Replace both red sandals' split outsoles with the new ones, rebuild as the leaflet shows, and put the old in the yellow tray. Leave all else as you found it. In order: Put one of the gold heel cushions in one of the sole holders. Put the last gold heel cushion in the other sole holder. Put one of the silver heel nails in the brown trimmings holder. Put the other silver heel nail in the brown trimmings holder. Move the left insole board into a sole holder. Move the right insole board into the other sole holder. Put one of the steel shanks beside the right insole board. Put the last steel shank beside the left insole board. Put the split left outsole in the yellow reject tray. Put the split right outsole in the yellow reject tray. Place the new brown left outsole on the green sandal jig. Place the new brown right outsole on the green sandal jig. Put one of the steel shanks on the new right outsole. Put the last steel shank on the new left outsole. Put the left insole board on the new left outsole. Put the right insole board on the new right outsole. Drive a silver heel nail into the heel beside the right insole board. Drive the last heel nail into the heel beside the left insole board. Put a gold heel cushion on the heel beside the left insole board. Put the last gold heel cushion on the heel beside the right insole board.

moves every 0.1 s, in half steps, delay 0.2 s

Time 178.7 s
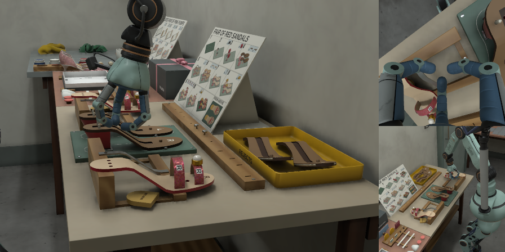C515 R462565494474596492572525565020t500480632i515509632m485509632e429434510

R501510449493544487500t500500501
R500516467497528492500
R500520486498512496500
R500514497
hold
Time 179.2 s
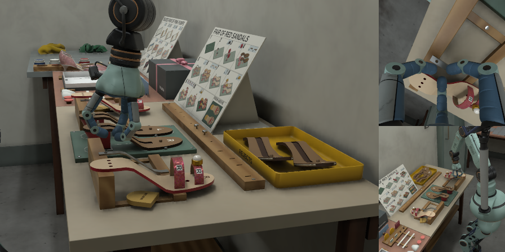C515 R462567480483598496594518528019t500482633i515509633m485509633e428435502

hold
R500500500
R500502500
R497512497
R493524496500498500500
R493526496
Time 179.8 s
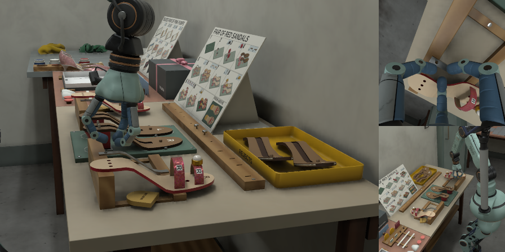C515 R463569479483598495595518527020t500482633i515509633m485509633e428435501

R497522497
R500512500
hold
hold
R500502500
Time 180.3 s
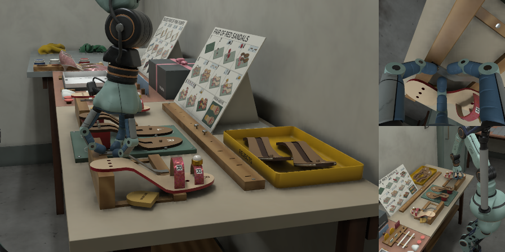C515 R461574479483598495594518528020t500482632i515509633m485509633e431438500

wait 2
Rt500505501i495497500m504497500
hold
Rm504497500
Rt500499499i498499498m501499498
Rt500500498i496498496m504499496
hold
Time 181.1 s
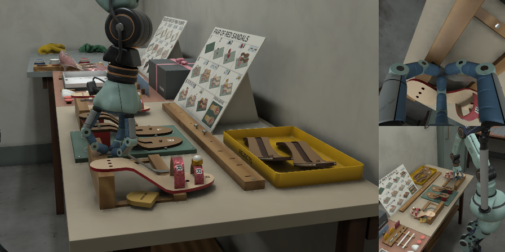C515 R461574479483598495594518528012t500487632i513507634m487507633e431438500

Rt500502499i495498497m505498497
hold
hold
hold
R500484500t500500501i496500499m504500499
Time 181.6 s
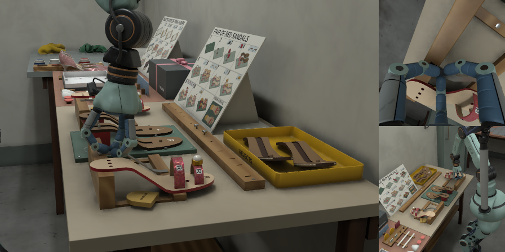C515 R461574479483598495594518528010t500488630i512505632m487505632e431438500

R500470503
R496464513
R494466527i495499497m505499497
R487476557
R481490584500500503500
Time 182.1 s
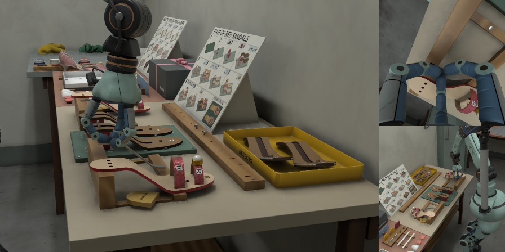C515 R461567482483598495594517528010t500489630i512506633m487506633e427433503

R479494598
R479496598
R476496601501502501500
R476496601
R479496595500500503500
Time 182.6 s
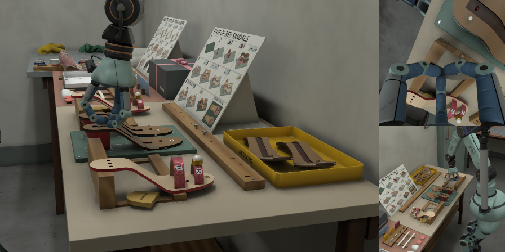C515 R455565507482598494594519527010t500489630i512506633m487506632e423429516

R481498590
R486508564
R492518534
R497516511
R500506503501502501500
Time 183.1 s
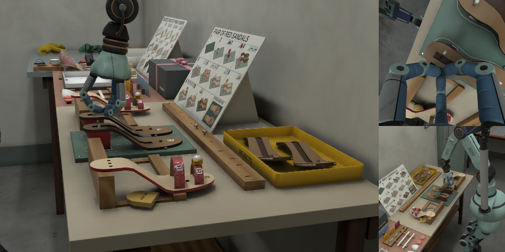C515 R450567526481598493594520527010t500489630i512506633m487506632e422429525

hold
R499500499503500500500
hold
R501500499500500500500
hold
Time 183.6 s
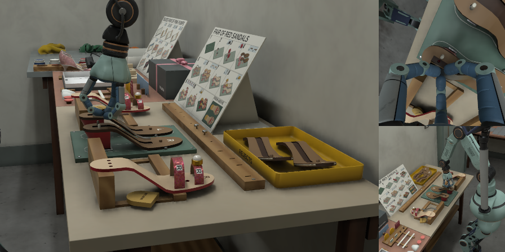C515 R450567526480598495594520527010t500489630i512506633m487506632e422429525

hold
R497508500484494499500
R496516502472490498500
R496518504479494499500
R499514501490498505500
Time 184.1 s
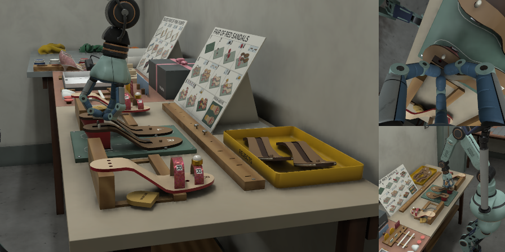C515 R450569526481597484593523528010t500489630i512506633m487506632e424431529

R499508499496496507500
R501502499499492504500i496500498m504500498
R500500500500490503500i496499498m505499498
R499500499501492501500i495499497m505499497
R500502497514506505500
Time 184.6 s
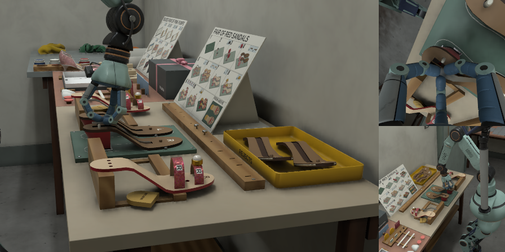C515 R450571526479595478591527531010t500488631i512506632m487505632e426433531

R503502497526520508500
R507502498520518505500
R506504500507510501500
R506504503
R506504503
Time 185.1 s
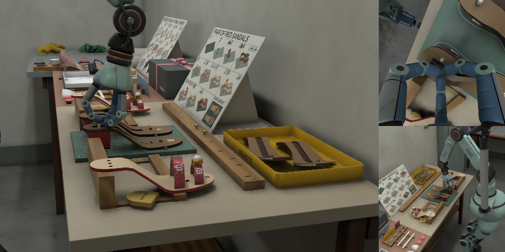C515 R450572526474596493593527527010t500488631i513505632m487505632e428434526

Rm505500498
Ri496500498m504500498
hold
hold
Rt500499500
Rt500497501i499502499m501502499
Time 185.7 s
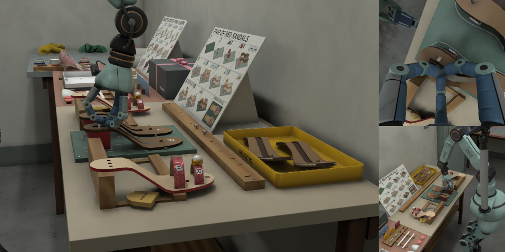C515 R451572526474596493593527526010t500488631i513505632m487505632e428434526

Rt500495501i502503500m498503500
Rt500495501i503504500m497504500
hold
Rm498502501
hold
hold
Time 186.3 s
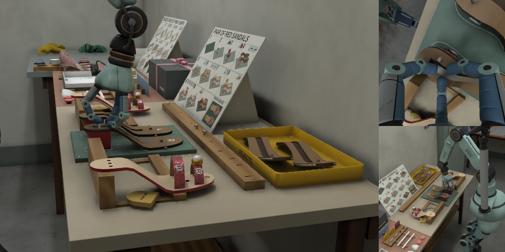C515 R451572526474596493593527526019t500483632i515509632m485509632e428434526

R500492500
R500474500
R509462503501506493500
R523460508502512483500
R533464512504516476500
R536468515505518472500
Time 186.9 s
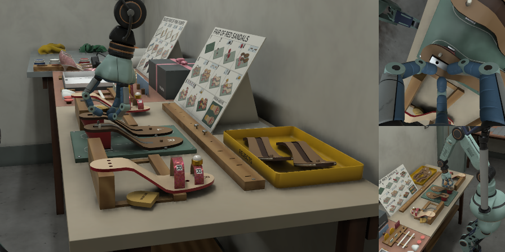C515 R452566527478597494594523523020t500482632i515509632m484509633e425431526

R530476512505516474500
R523482508505512480500
R514490505503508489500
hold
hold
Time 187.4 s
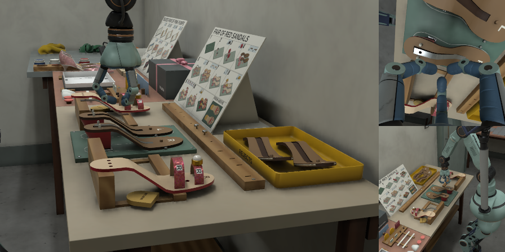C515 R461560530499600500599501510020t500482632i515509632m484509633e415424524

R500500500
hold
R496504499500498503500t500502499i498499499m502499498
R489510495499494507500t500505498i495497497m506496496
R476520491497488511500t500502499i498499499m503498498
R463532487496482518500t500504498i494497497m506496497
R459538486495482523500t500498501i502501502m498501502
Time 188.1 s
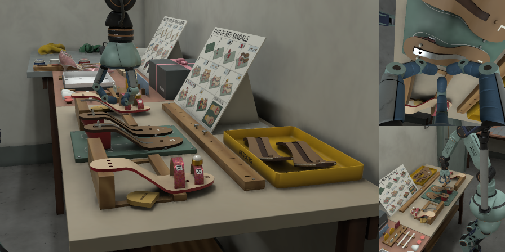C515 R460561530497600499599503512016t500484631i514508631m486508631e416425524

R466540487496484521500t500498502
R476536491499488516500
R487530496499494507500
R496518499m499501501
R500508500
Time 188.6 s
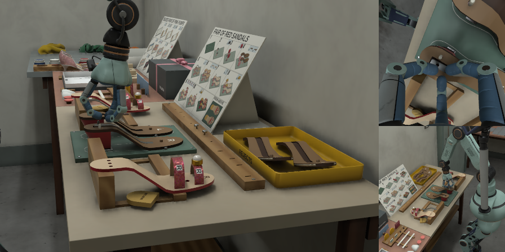C515 R450570526480598495594521526015t500484632i514508632m487507632e424431525

hold
hold
hold
R501500496
R503500494
